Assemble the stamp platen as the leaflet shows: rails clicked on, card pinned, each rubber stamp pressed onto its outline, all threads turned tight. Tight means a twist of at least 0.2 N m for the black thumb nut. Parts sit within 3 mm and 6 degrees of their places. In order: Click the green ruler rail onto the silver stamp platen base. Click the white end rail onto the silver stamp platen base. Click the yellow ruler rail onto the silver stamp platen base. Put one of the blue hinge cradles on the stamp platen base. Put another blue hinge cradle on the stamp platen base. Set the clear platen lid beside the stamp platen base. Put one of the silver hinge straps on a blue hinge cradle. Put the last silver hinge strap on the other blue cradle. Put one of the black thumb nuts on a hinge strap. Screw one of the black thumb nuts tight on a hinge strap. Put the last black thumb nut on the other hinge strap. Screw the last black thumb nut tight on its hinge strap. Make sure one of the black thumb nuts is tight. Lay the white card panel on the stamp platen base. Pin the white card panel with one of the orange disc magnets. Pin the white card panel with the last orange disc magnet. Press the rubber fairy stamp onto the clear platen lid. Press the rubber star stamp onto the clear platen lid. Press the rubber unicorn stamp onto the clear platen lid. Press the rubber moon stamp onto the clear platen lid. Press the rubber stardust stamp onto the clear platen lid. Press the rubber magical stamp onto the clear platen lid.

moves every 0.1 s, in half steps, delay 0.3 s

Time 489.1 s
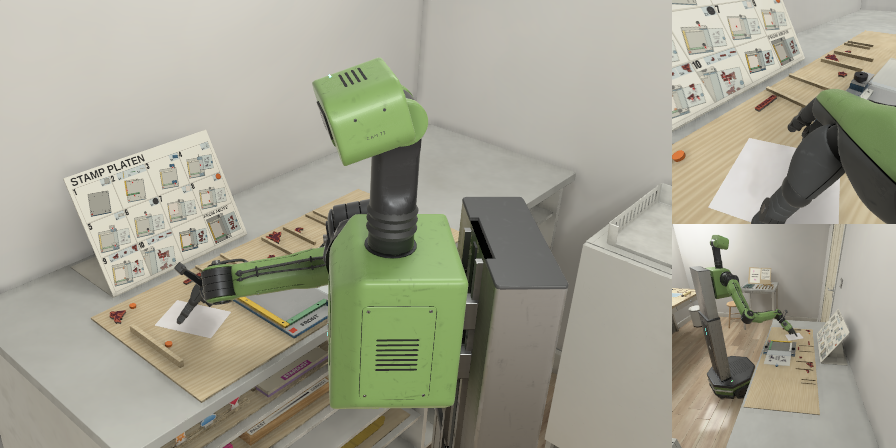C530 R422761609446582518532499595071t516488623i515605624m506543575r490540566e513709576

R498514501499500496500
R500512500499500496500
R500510500
R500506500499500498500
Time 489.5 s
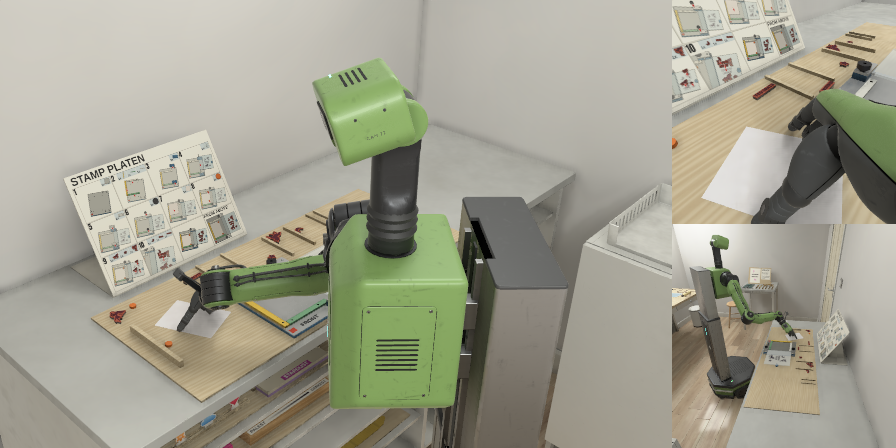C530 R422765609449584517532501595071t516488623i515606624m506543575r490540566e511712574

hold
hold
R500500500499500498500
R498502501501500496500
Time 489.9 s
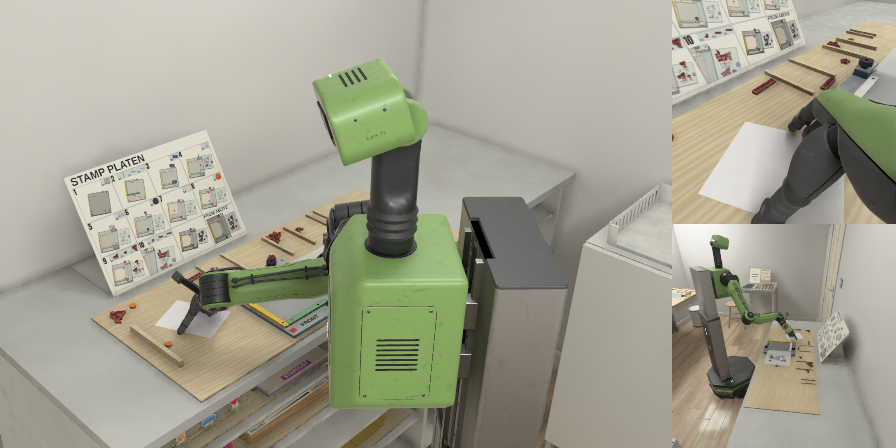C530 R422766609450585516532501595071t516488623i515606624m506543575r490540566e511713573

hold
hold
Rt499500500
hold
hold
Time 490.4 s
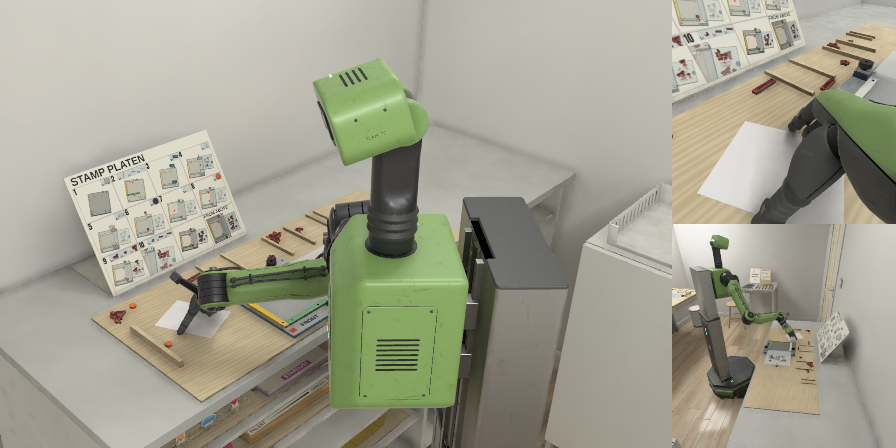C530 R422767609452586516532500595071t516488623i515606624m506543575r490540566e510713573

R501500502501500502500t499499499i500499500
R501500502499500504500t498498499
hold
Rt498497499i499498501
hold
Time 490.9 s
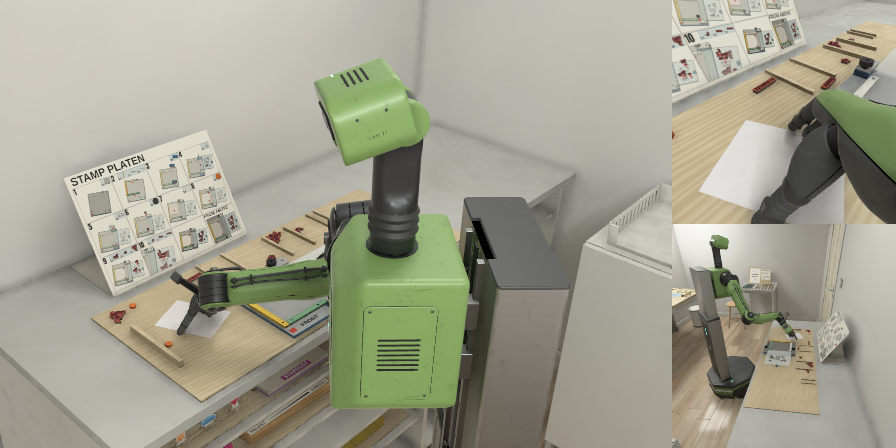C530 R422767608449585515532502595071t515489623i516607623m506543575r490540566e511713573

R503500503500500500500t501500500i499498501
hold
Rt501510502i500496501
Rt500511502i500495502
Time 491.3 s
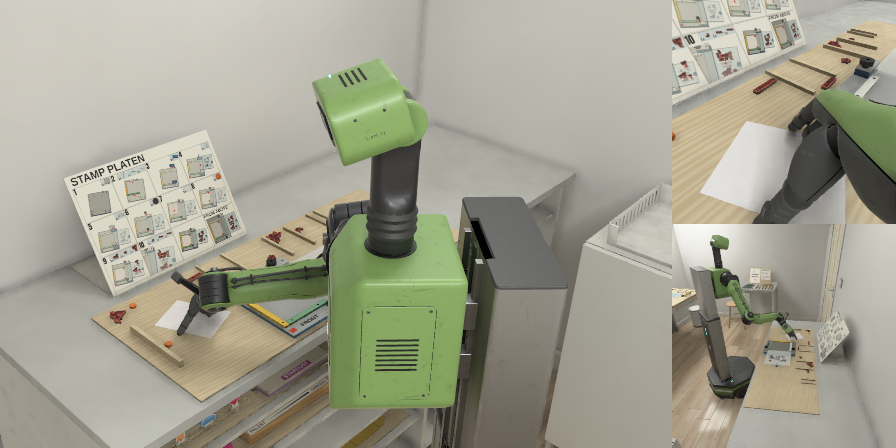C530 R422766609450585516532501595072t514487622i515605624m506543575r490540566e511713573

Ri500494501
Rt499505501i500495501
Rt499508501i500491502m500500498r500501499
Rt499513502i500486503m500500497r500500497
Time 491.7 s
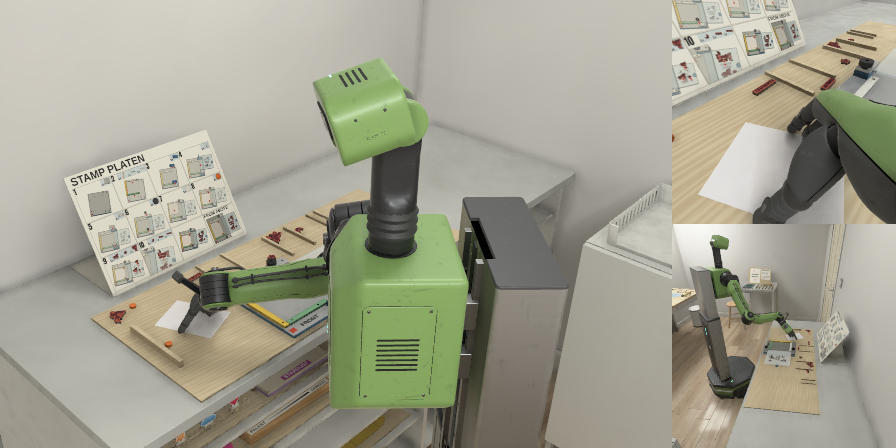C530 R422766609450585516532501595063t516494624i515602625m506543575r490540566e511713573

Rm500500497
Rm500500497r500500497
Rm501500497r500500497
Rm501500497r500500497
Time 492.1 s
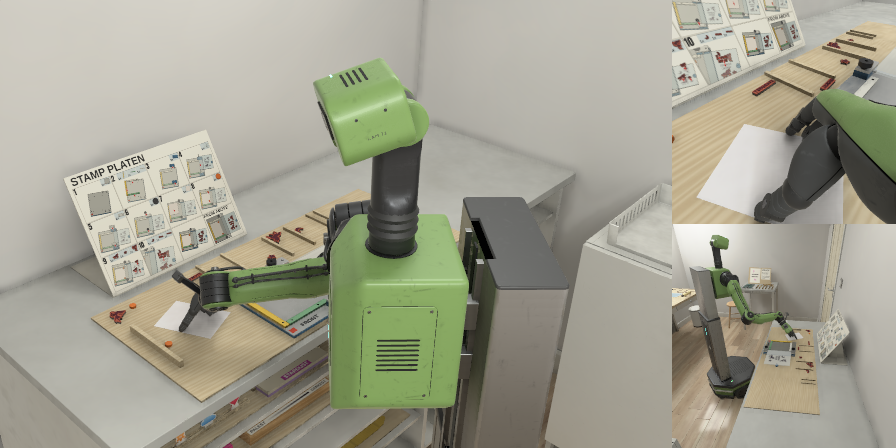C530 R422766609449585516532501595054t516501625i516596626m506544572r490540564e511712573

Rm500500497r500500497
Rm500500497r500501497
R501502502500502500500
R501500502m500500497r500501498
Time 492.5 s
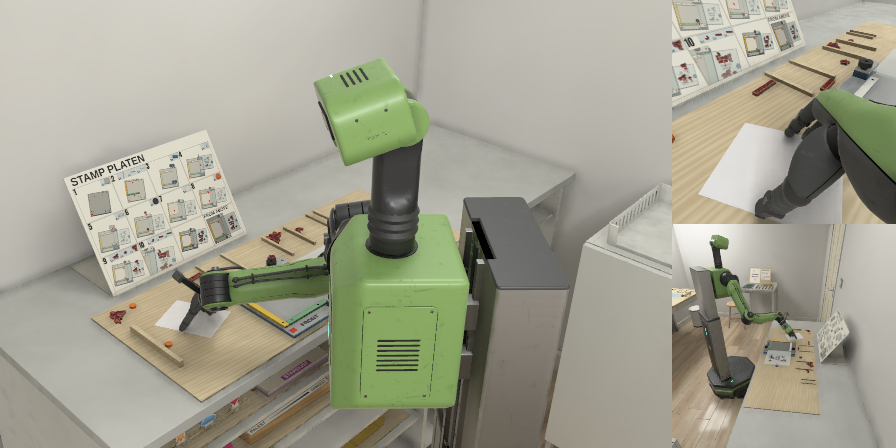C530 R422766609449585516532501595054t517501625i516596626m507544568r490540560e511712573

R501498502501500502500
R500494500
R500492500m500501498r500501499
R500492500501502502500
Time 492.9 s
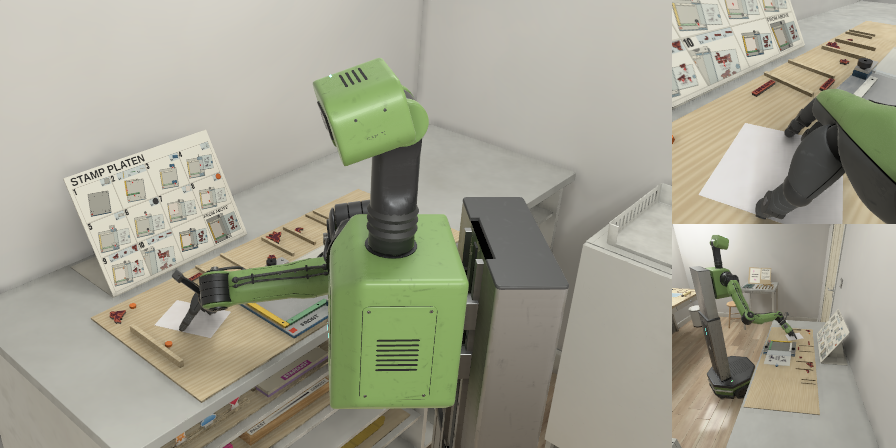C530 R422766609449584516532501595054t516501625i516595626m506544564r490541557e511712574

R500492500
R500492500501500502500
hold
hold
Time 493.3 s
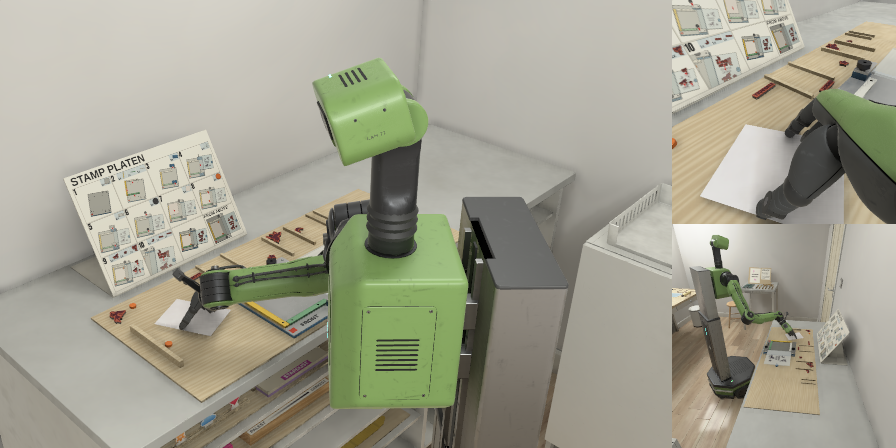C530 R422764609448584517533501594054t515501625i515595626m506545563r490542556e512712574

hold
R502456499507500504500
R509418493513502509500
R527438461504514507500
R542480434493524504500
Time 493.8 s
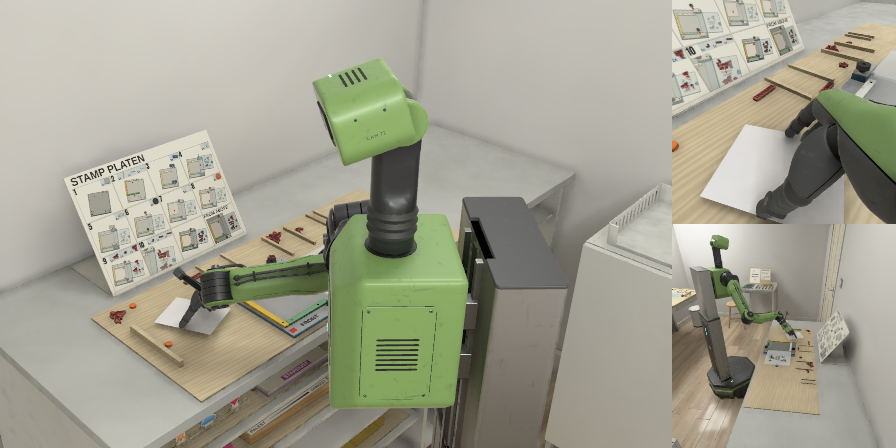C530 R422763609447583518533500595054t515501625i515595626m506545563r490542556e513709576

R530498450490520503500
R509502481
R501504498
hold
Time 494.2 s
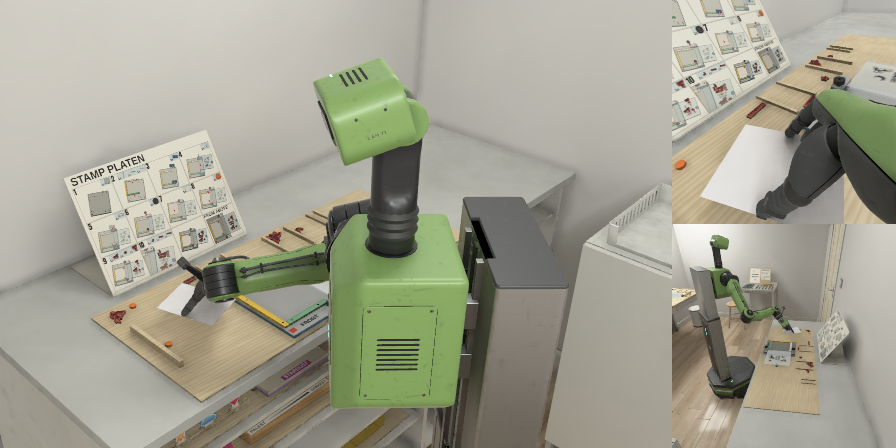C530 R428752600446580525543501590054t515501625i515595626m506545563r490542556e515708577

B500500499
B500500490
B500500474
B500500456
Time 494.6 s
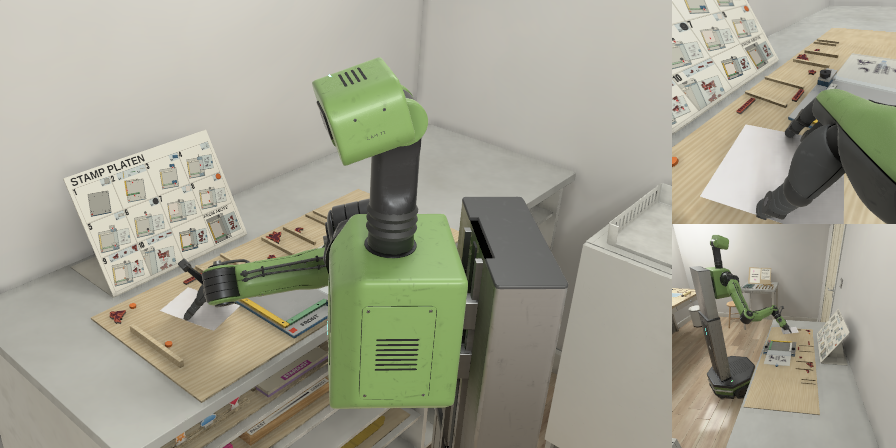C530 R428752599446580525545502590054t515501625i515595626m506545563r490542556e515708577

R503500503500500500500 B500500443
B500500437
R502500499 B499500438
B499500445
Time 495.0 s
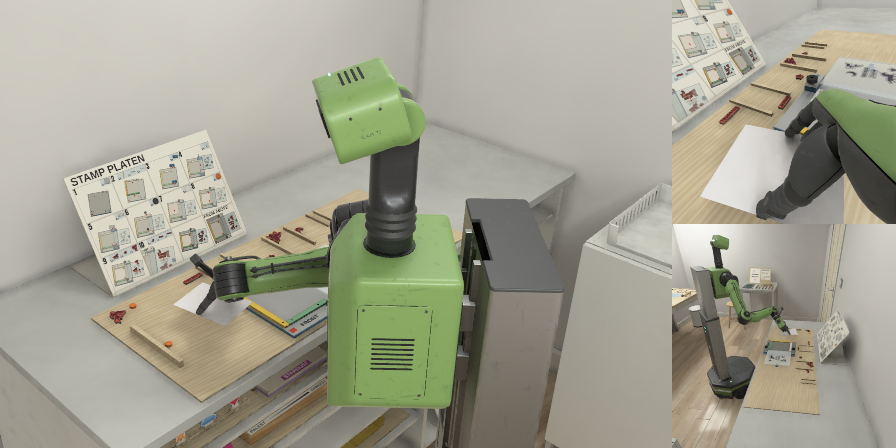C530 R441752608449580530553502585054t515501625i515595626m506545563r490542556e528708578

B499500456
B499500474
R498498499
R496498499
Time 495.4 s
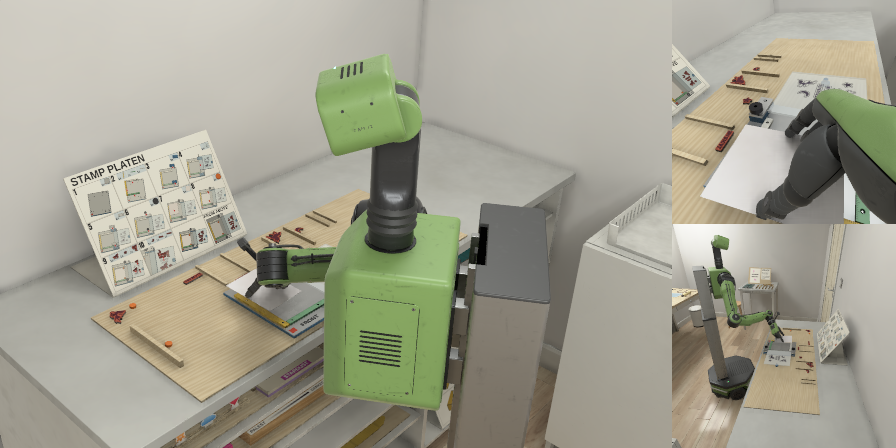C530 R467752622455580539567502574054t515501625i515595626m506545563r490542556e546708577

hold
hold
hold
R500510500498500499500
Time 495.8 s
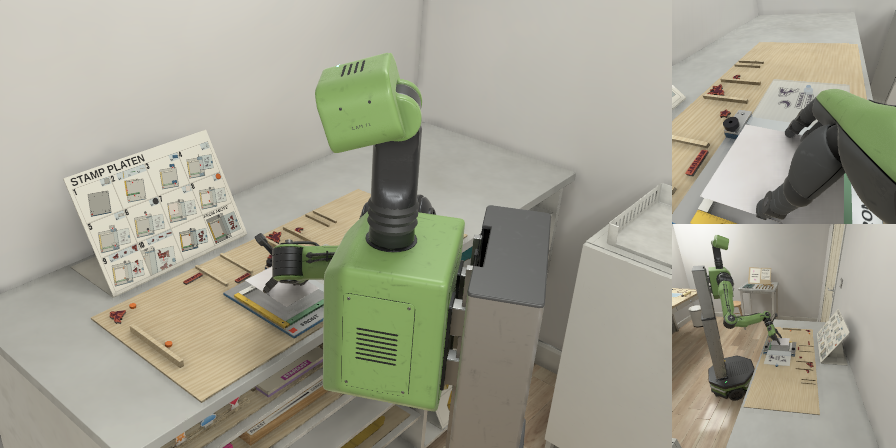C530 R471752623456580540569502572054t515501625i515595626m506545563r490542556e548708577

R498520499495500497500
R498524499495502497500
R498522499495502497500
R500518500496500499500
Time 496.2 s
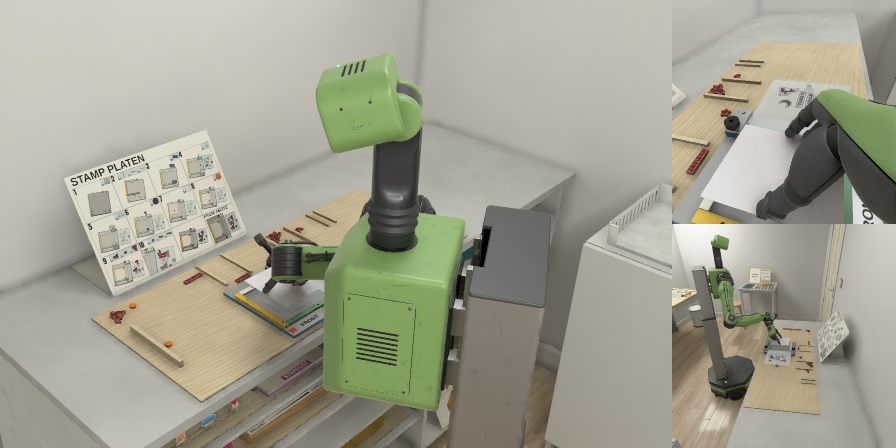C530 R471754623457581539569502572054t515501625i515595626m506545563r490542556e547710576

R500514500499500502500
R502512499499500504500
R502510499499500504500
R500506500
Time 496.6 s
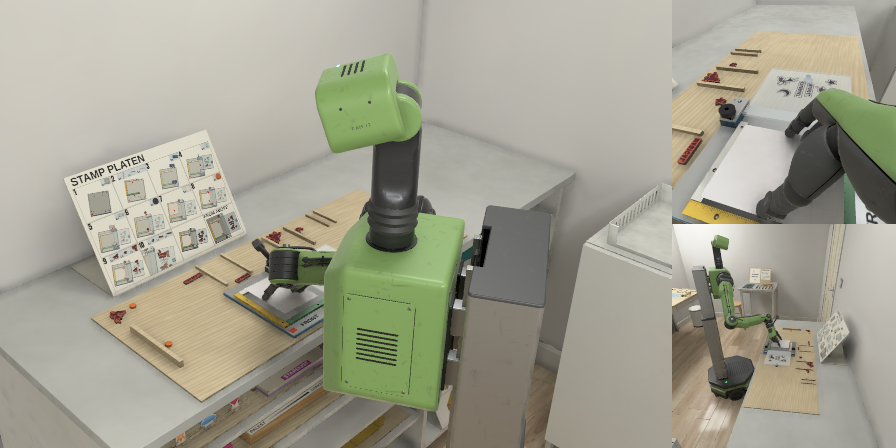C530 R471758623458583537569504572054t515501625i515595626m506545563r490542556e546712574

hold
R499500498
hold
R500500500
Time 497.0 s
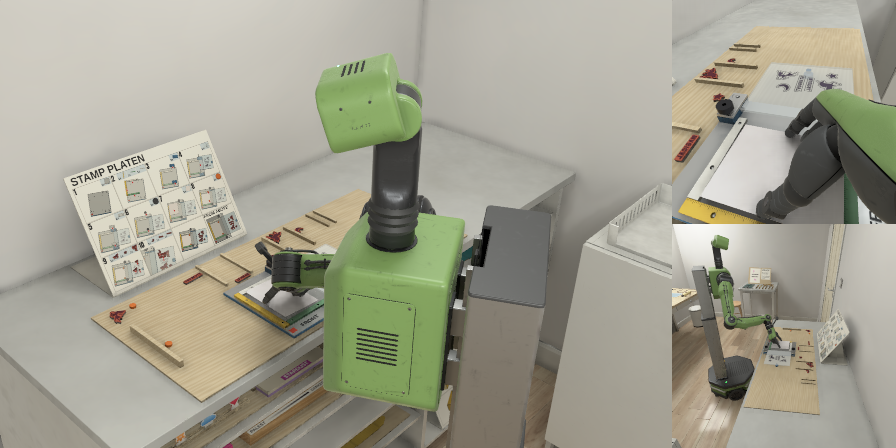C530 R471760623456582536569506572054t515501625i515595626m506545563r490542556e547712573

R498506501
R498510501498500499500
R498510501497500497500
hold
R499502498
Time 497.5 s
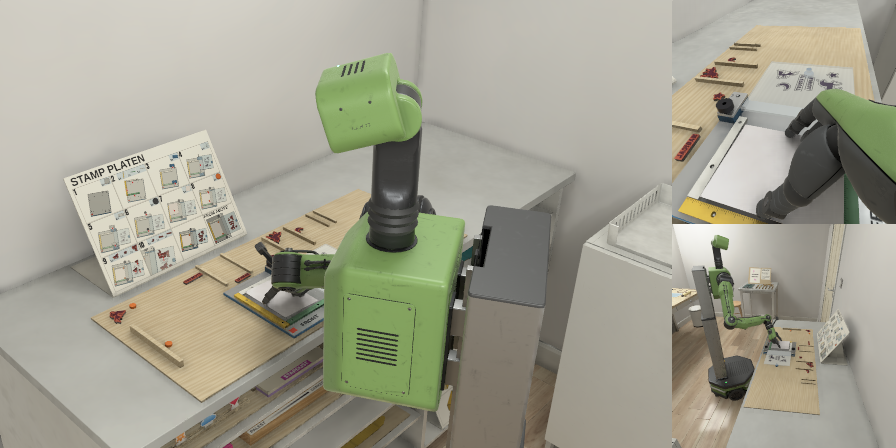C530 R471761623456582535569506572054t515501625i515595626m506545563r490542556e546713573

hold
hold
R500500500
Ri500492501r500501500
Rt500503501i500496501m500500503r500500502
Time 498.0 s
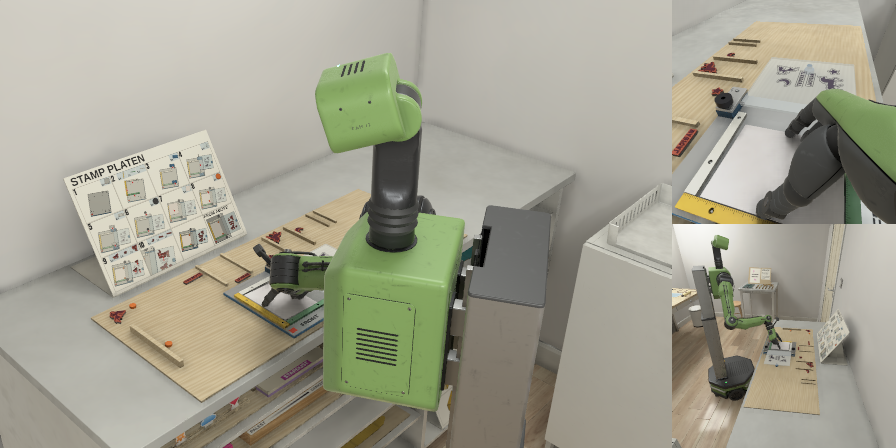C530 R471762623457583535569506572054t515501625i515595626m506545563r490542556e546713572

Rt500496500i500503500m500499506r500499505
Rt500491498i500508498m500501508r500497509
Rt500490498m500499508
Rm500500506r500499505
Rm500499503
hold
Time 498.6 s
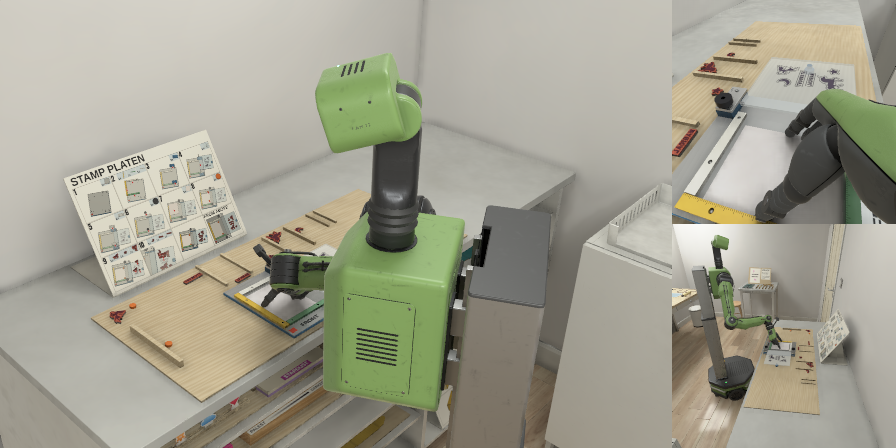C530 R471762623457583535569506572062t515495625i515600625m506544570r490540563e546713572

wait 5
R500496500
R500490500502502501500
R499480498503502503500
R501474498505500503500
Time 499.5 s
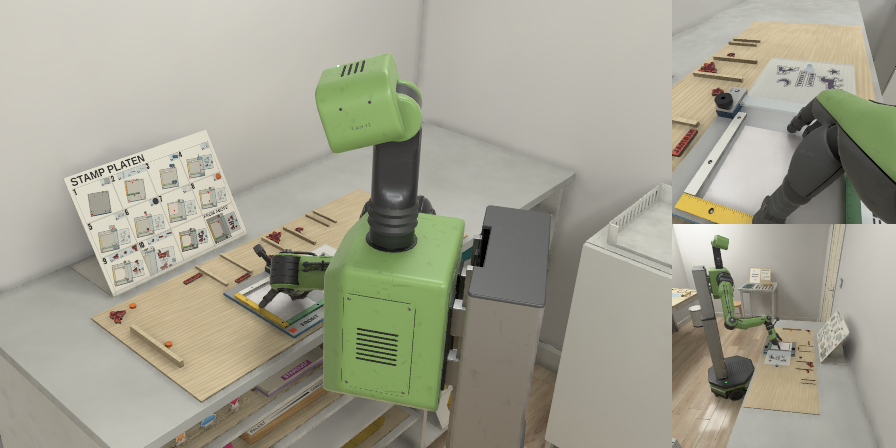C530 R471762623457583535569506572068t515490624i515603625m506543574r490540566e546713573

R502472499505500503500
R502474499505502503500
R500484500503502503500
hold
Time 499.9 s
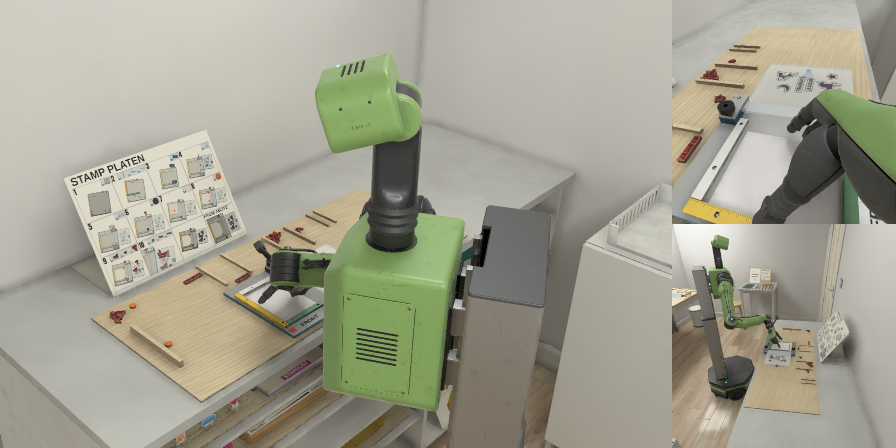C530 R471757623455581538570505572068t515490624i515603625m506543574r490540566e547711575

R500498500
hold
hold
hold
R482506486492498492500
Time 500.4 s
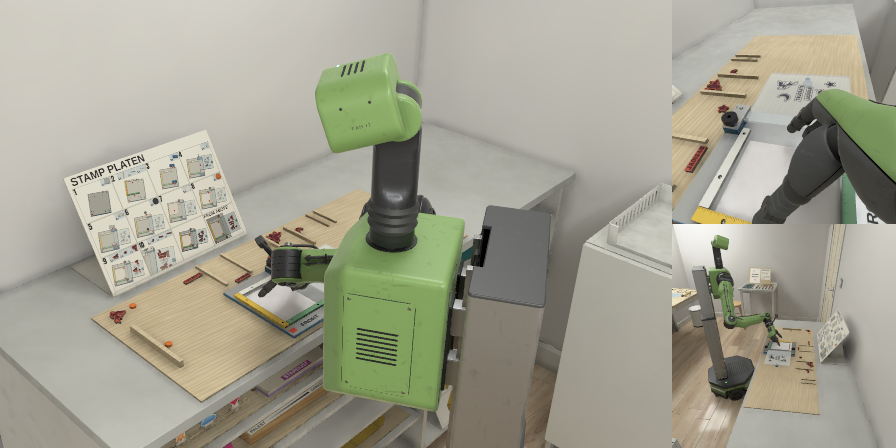C530 R471755623455580540570505571068t515490624i515603625m506543574r490540566e547710575

R465514472483496484500
R457516466480496479500
R460514468477496477500
R476512480
R493512491496498501500
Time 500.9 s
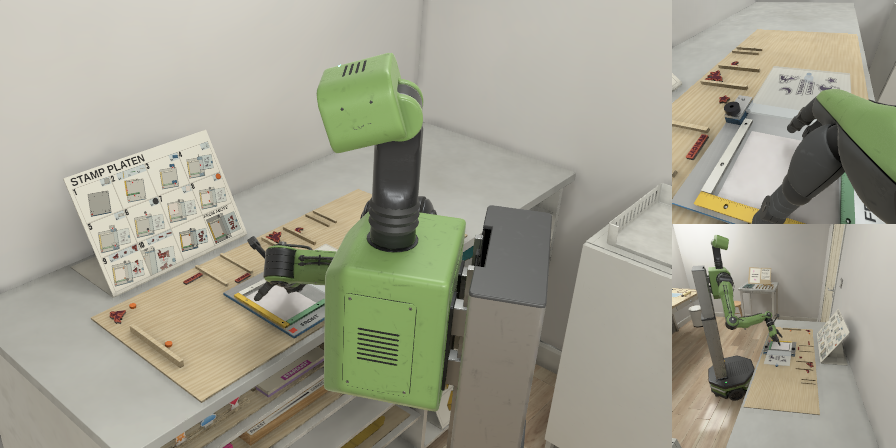C530 R467757619460586532570505572068t515490624i515603625m506543574r490540566e538717571

R502512499502500508500
R502510499502500508500
R502508499502500506500
R500508500502500506500
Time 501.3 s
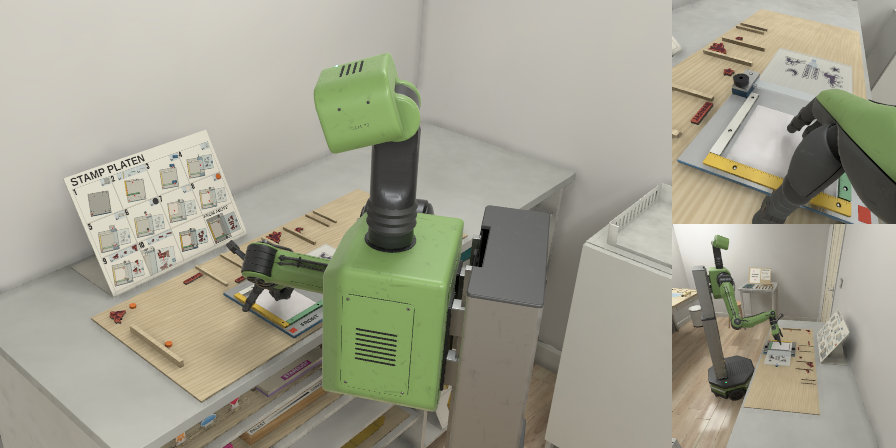C530 R463760615465591524569507572068t515490624i515603625m506543574r490540566e534720568

R500506500502500506500
R502506499502502506500
R502504501
R502504506501500502500
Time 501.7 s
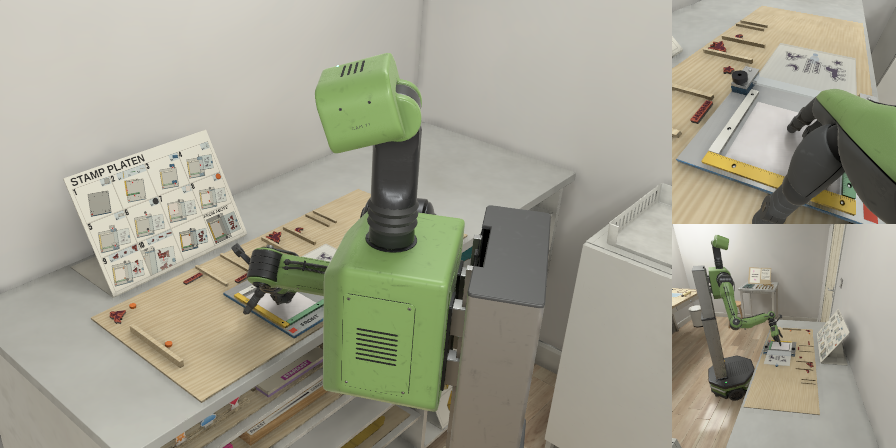C530 R463762616461589526568509572068t515490624i515603625m506543574r490540566e536720568

R500504508
R502504506501500502500
R500504500500500500500i499500500
R498502494498500499500
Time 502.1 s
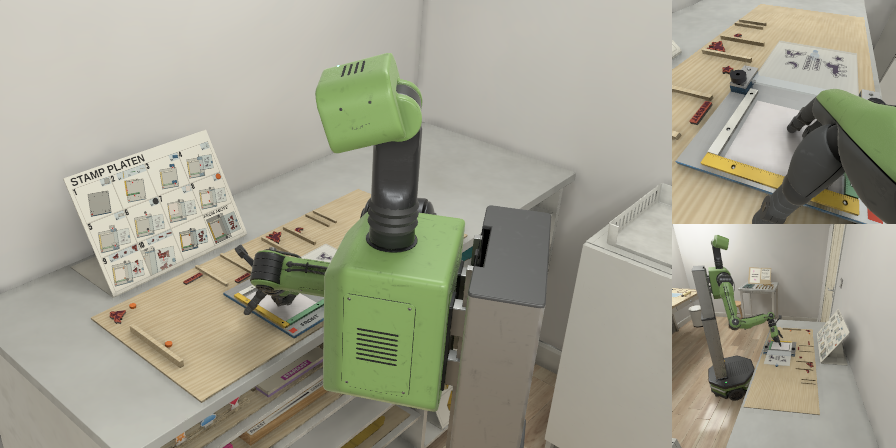C530 R463762616459587527569510572068t515490624i516603625m506543574r490540566e537719568

R495502491498500499500
R495502491498500499500
R495502491497500497500
R495502491497500497500i499498500
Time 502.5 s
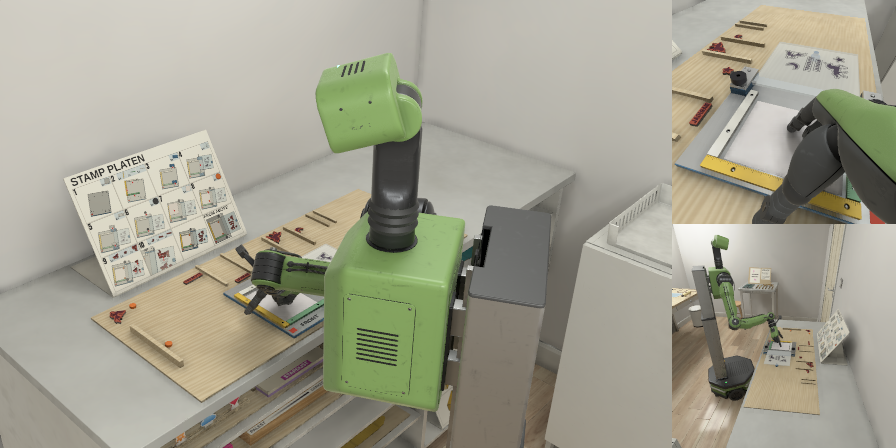C530 R463762616460588526569510572069t515490624i516604624m506543574r490540566e537720568

R495502491498500499500
R495500491497500497500i499497501
R496496493496498493500
R495490497495498489500i499497501
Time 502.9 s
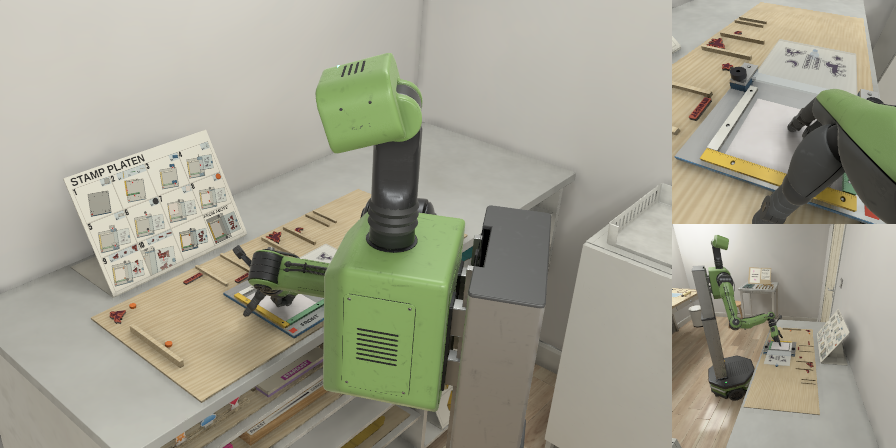C530 R463762615461589525569510572069t515490624i516605624m506543574r490540566e536720567

R494486500494500487500i500499500
R499484502496500487500i500501500
R511484511506500498500
R525486522515500510500
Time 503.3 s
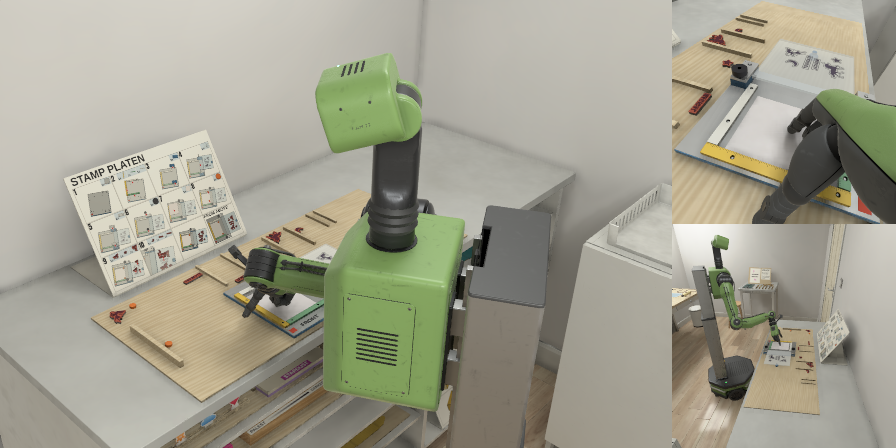C530 R462761614467592522569508572067t515490624i514601625m506543574r490540566e531721567

R530488527518500514500i501500500
R530488527516500514500
R528488525516502514500
R525488524513502511500
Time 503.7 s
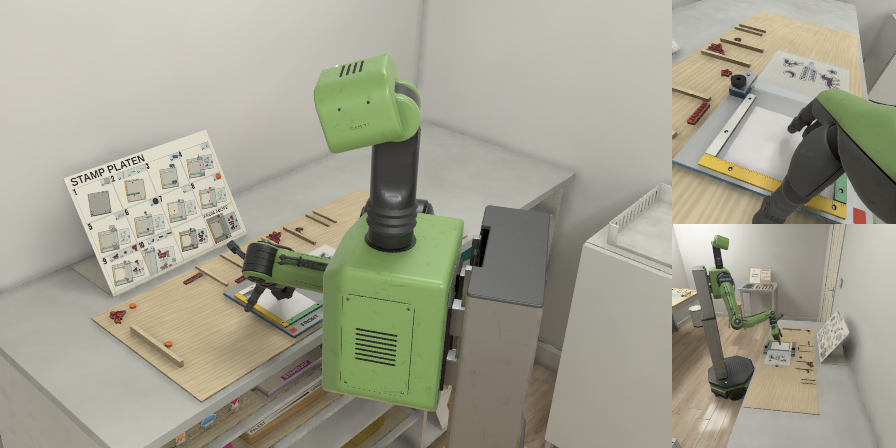C530 R465758617466590527569504573068t515490624i515603625m506543574r490540566e538717571

R516492514508500506500
hold
hold
hold
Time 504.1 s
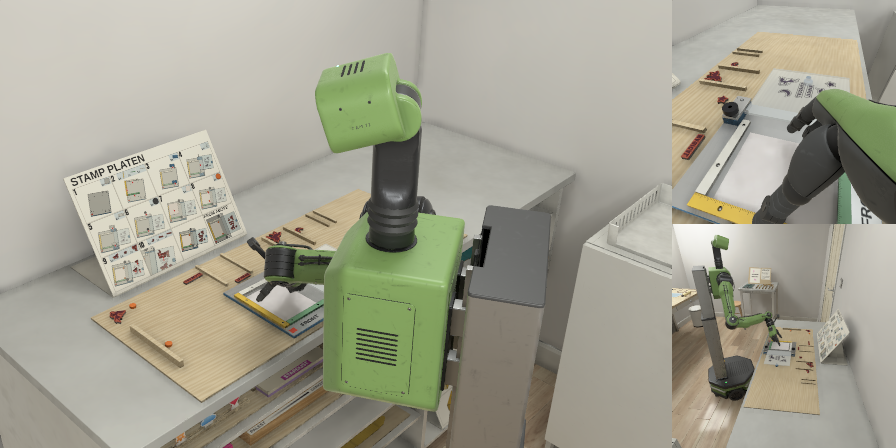C530 R471755623459583537569502572068t515490624i515603625m506543574r490540566e546711575

R500500500
R498502499
R484506488492500494500
R468510474485500490500
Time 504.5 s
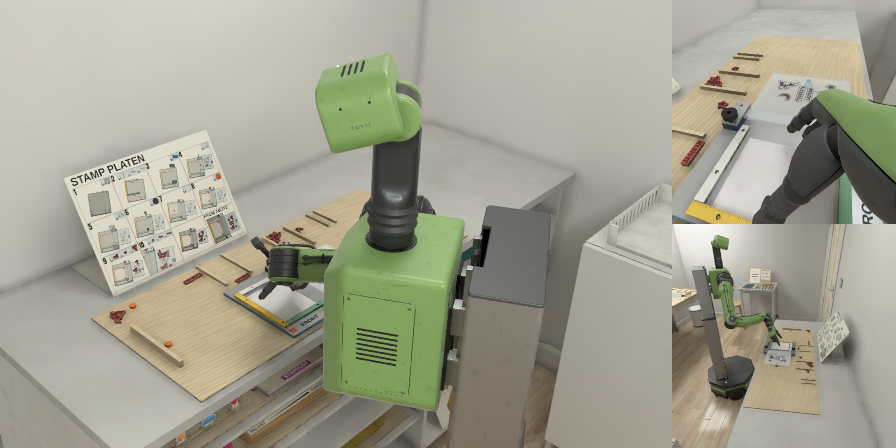C530 R471755623458583537569502572068t515490624i515603625m506543574r490540566e546711575

R459512466482500486500
R462512469480498487500
R478512479
R493512491496500501500
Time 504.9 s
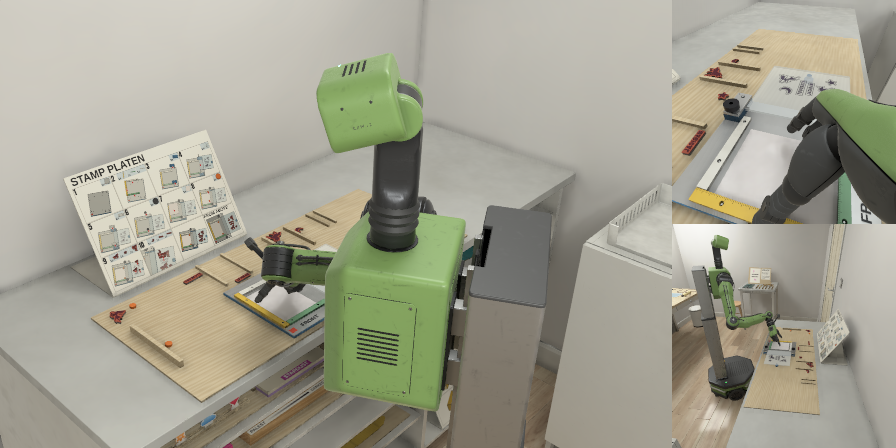C530 R467757619463587531569504572068t515490624i515603625m506543574r490540566e538717571

R502512499502500506500
R502510499502500508500
R502508499502500508500
R500506500502500506500
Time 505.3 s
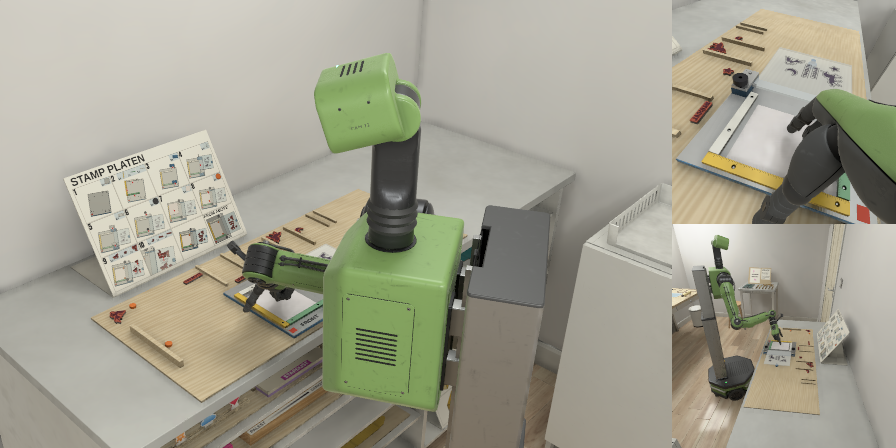C530 R463760615466591524569507572068t515490624i515603625m506543574r490540566e534720568

R500506500502500506500
R502506499502500506500
R501504502
R500502506501502502500
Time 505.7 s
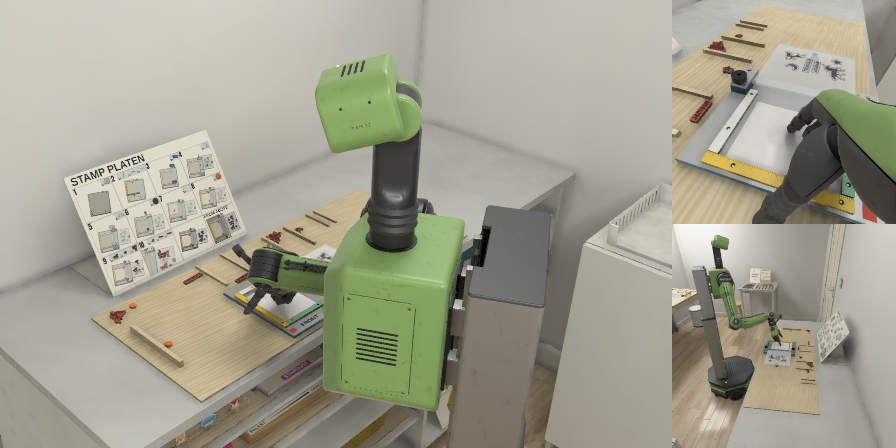C530 R463761615461589526568509572068t515490624i515603625m506543574r490540566e536720568

R500504508
R500504508501500502500
R499504502i499500500
R498504494498500499500
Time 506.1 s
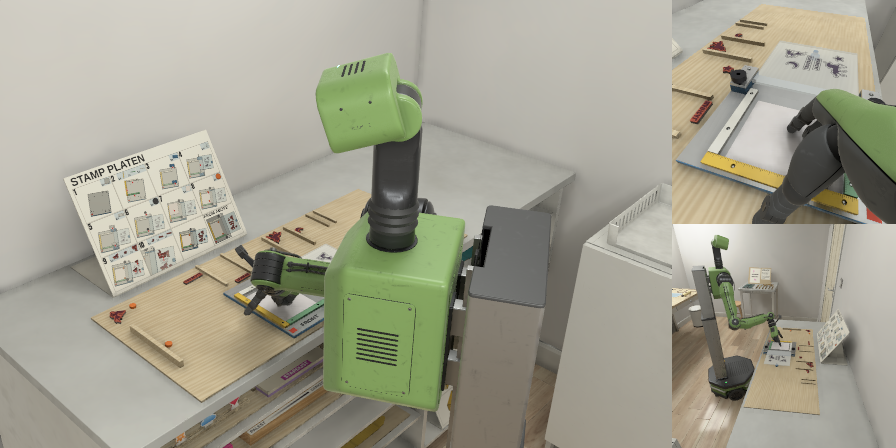C530 R463762616459587527569510572068t515490624i516603625m506543574r490540566e537720568

R497502490497500497500
R495502491497500497500
R495502491
R495502491498500499500
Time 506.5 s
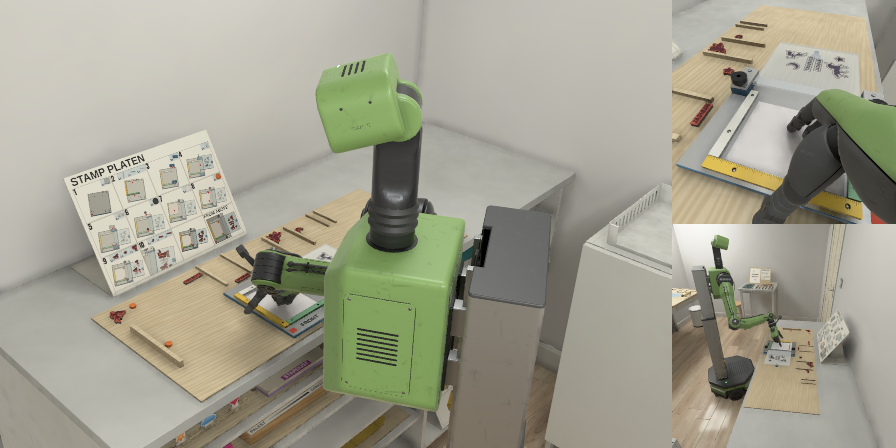C530 R463762616460588526569510572068t515490624i516604624m506543574r490540566e537720568

R495502489497498497500i499498500
R495502489497498497500
R496496493496500493500
R495490497495500489500i498497501
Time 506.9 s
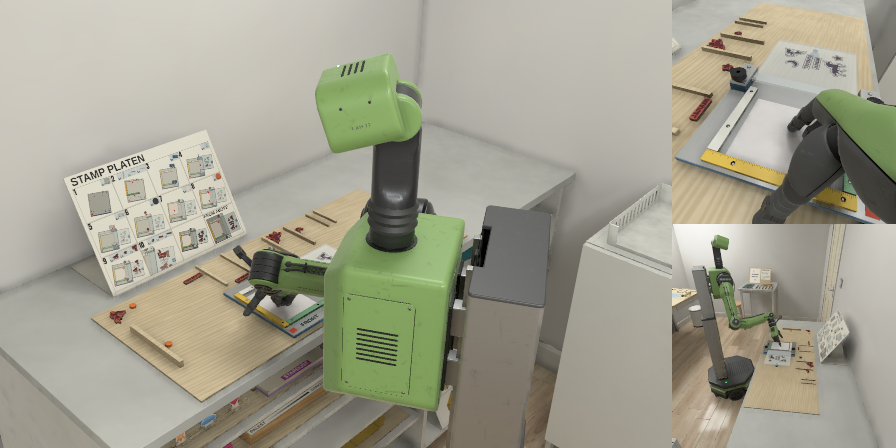C530 R463762615461589525569510572069t515490624i516604624m506543574r490540566e536721567

R494486502494500487500i500499501
R497484505496500487500i501500500
R510484512505500496500
R524486520515500510500
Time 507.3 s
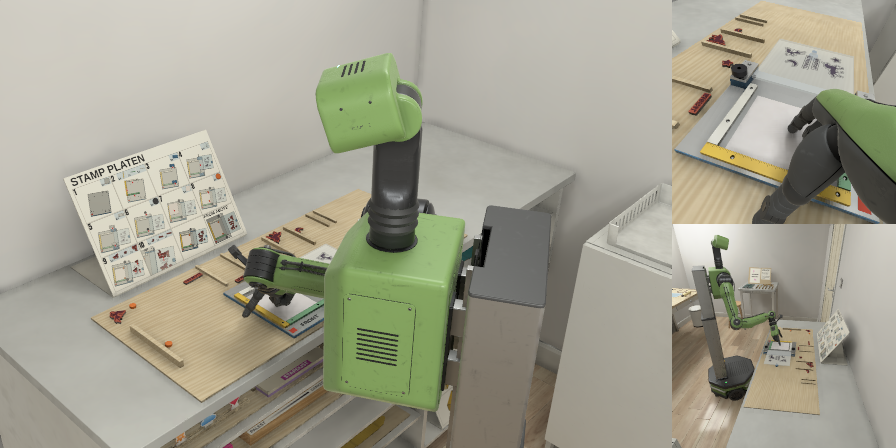C530 R462761614468592521569507572068t515490624i514602625m506543574r490540566e532721567

R532488524519500516500
R530488527518500514500
R528488527516502512500
R525488524513502511500
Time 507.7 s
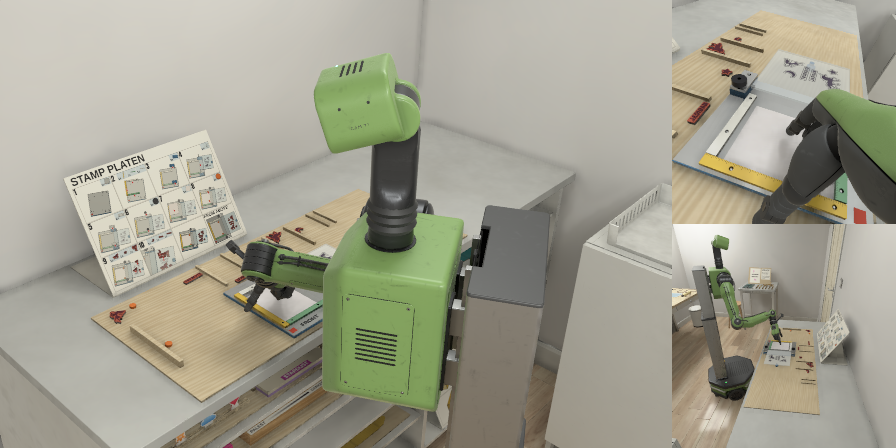C530 R466758618465589529569504573066t515490624i515598626m506543574r490540566e538717571

R516492514508500506500
hold
hold
R498500501500500500500
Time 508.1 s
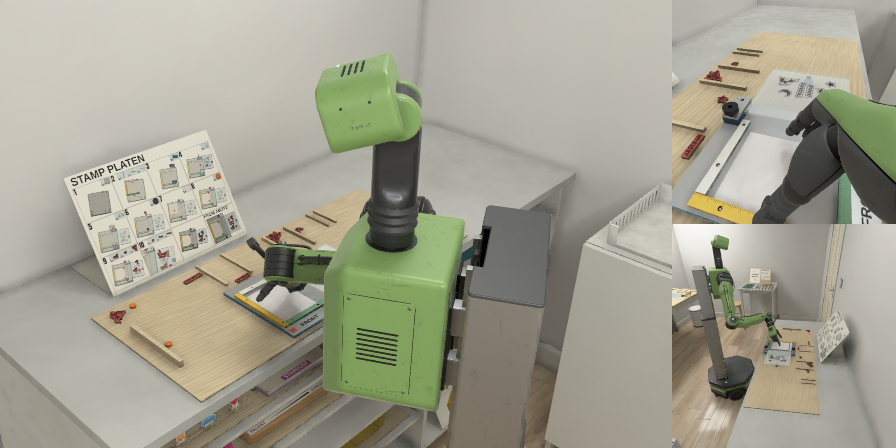C530 R471755623459583537569502572065t515490624i515598626m506543574r490540566e546711575

R500496500
R502476499504500501500
R504456499509500502500
R502466499
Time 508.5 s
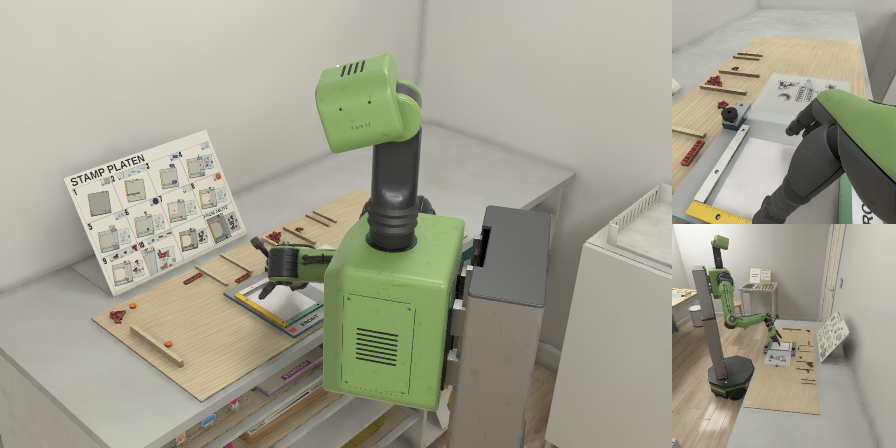C530 R471755623459583537569502572065t515490624i515598626m506543574r490540566e546711575

hold
R500498500500498500500
hold
R500500500500500500500
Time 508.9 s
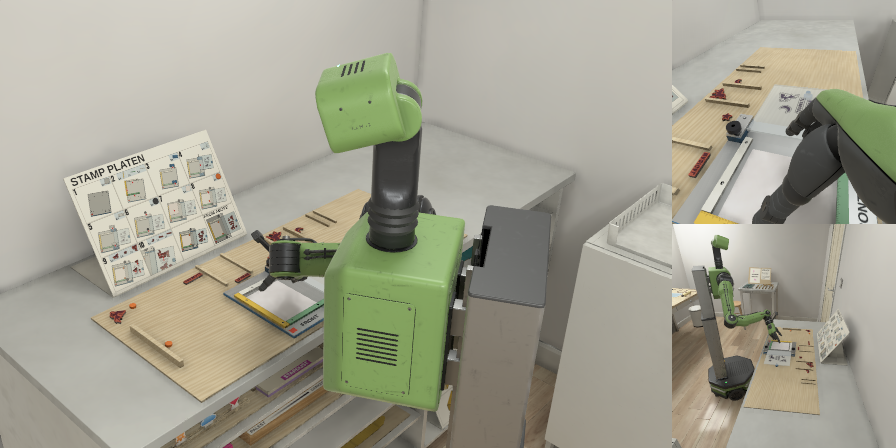C530 R471749623458581541569499572065t515490624i515598626m506543574r490540566e547708577

hold
Ri500505498
Rt500499500i500506498
Rt500498500i500507498
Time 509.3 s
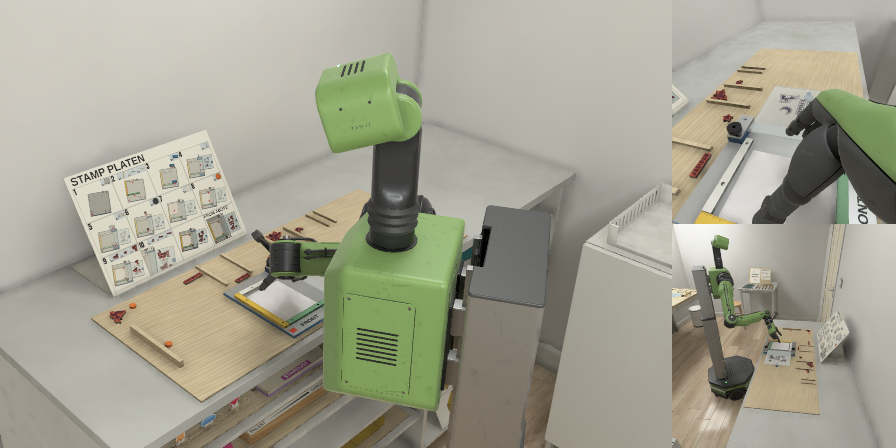C530 R471749623458581541569499573065t515490624i515598626m506543574r490540566e547707577

Rt500498499
hold
hold
hold
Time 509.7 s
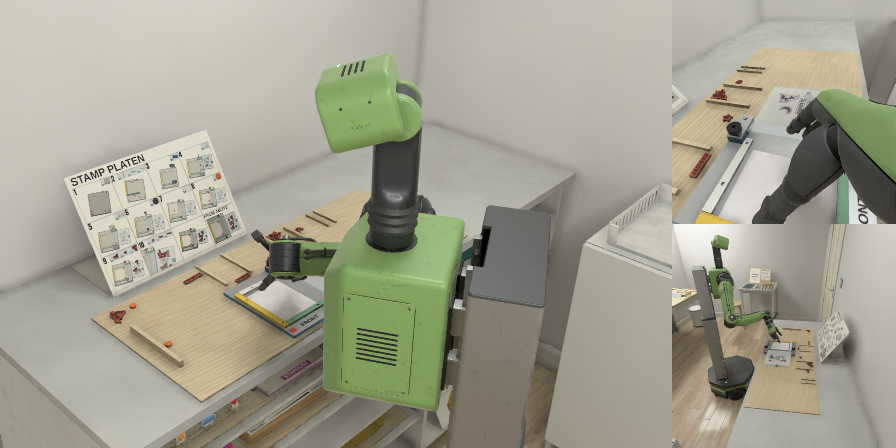C530 R471749623458581541569499573070t515489623i515604624m506543574r490540566e547707577

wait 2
R490502494498492494500t500512502i500495502
R478504489494482487500t500516501i500488502
R466504482493474481500t500516496i500489501
R456506477491468475500t500512490i500489496
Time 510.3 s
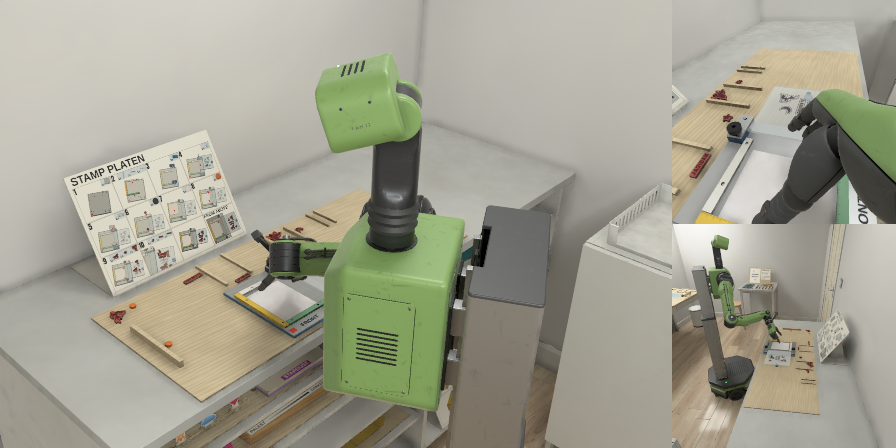C530 R471749623458582539567498574068t515490623i515604624m506543574r490540566e547708577

R449508473489464474500t501512484i500490491
R446508469489460474500t501510487i501487483
R443508468491456475500t501513492i501489486
R441510469491456475500t501510497i501491492
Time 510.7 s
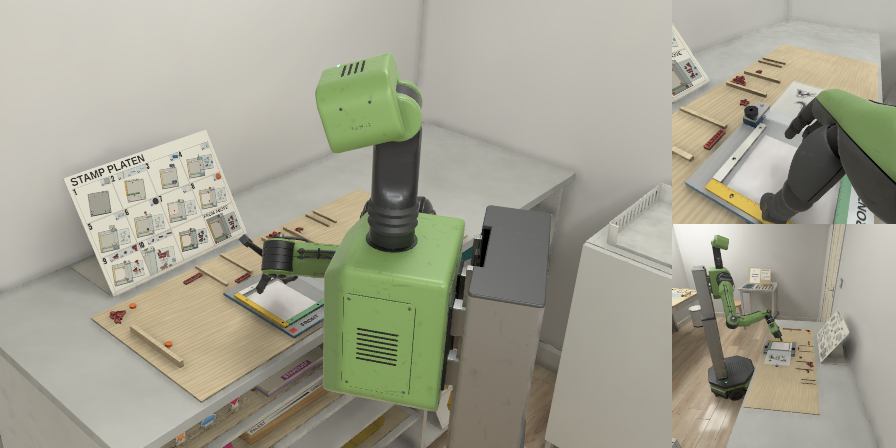C530 R463751618464590527551494586042t515509617i515589623m506543574r490540566e540714574

R441510467492454477500t501508499i501491498
R440510465494454479500t501506500i501495500
R438510463495454481500i500495500
R437508461497452482500t499499500i500498499
